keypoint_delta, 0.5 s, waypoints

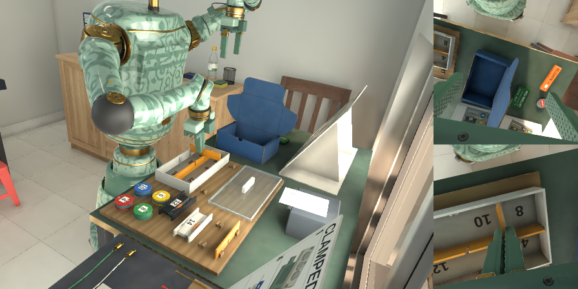R -9 454 895, 8 98 16, 47 -18 86, 2. L 67 182 1142, 0 100 0, 43 0 90, 110. Camera 519, 4 44 90, 100 -10 0

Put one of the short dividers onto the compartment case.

R506503513490500482486505475 L500500500
